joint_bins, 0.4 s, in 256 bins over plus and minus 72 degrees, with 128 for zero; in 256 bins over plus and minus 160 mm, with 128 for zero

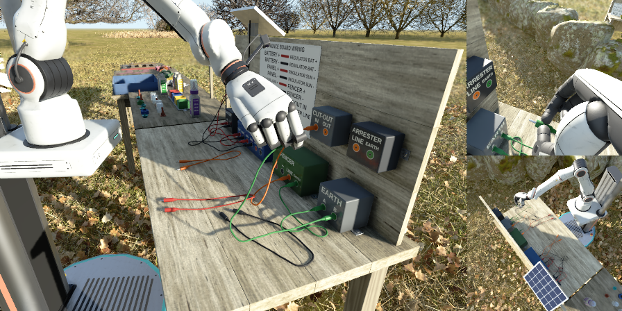R joints 16 17 114 116 -21 -48, 694 -213 245, 43 14 -89, 32 -95 1, 0, tips 25 55 154, 26 80 156, 9 65 88, -15 61 79, -32 59 72. Torso joints 591. Base. Camera 520 -806 495, 6 91 -42, 100 -7 0

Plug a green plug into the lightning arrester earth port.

129 153 92 166 113 100 0 128 128 128 128 128 128 128 128 128 128 128 128 128 128 128 128 128 128 128
